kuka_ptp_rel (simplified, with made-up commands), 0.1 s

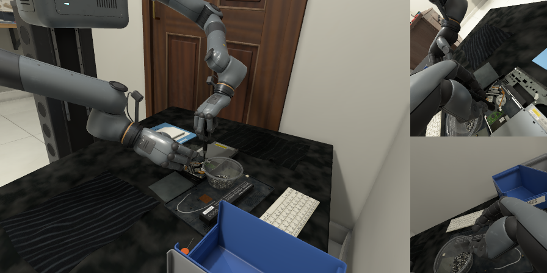R joints 35 50 -73 102 151 32 -16, 541 -29 637, 30 81 -50, 94 -34 1, 8, tips 16 29 123, 25 64 125, 6 44 75, -13 40 67. L joints 40 58 -66 102 94 -45 -59, 482 125 618, 5 -2 -100, 6 100 -2, 8, tips 17 -35 123, 25 -58 124, 6 -59 124, -14 -43 56. Torso joints 527. Base. Camera 882 -468 960, -50 74 -44, 81 59 7

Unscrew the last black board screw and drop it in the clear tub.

L: PTP_REL {A1 -2.23, A2 0.88, A3 -0.63, A4 2.59, A5 -11.89, A6 3.63, A7 15.09}
L: GRIP(0.0)
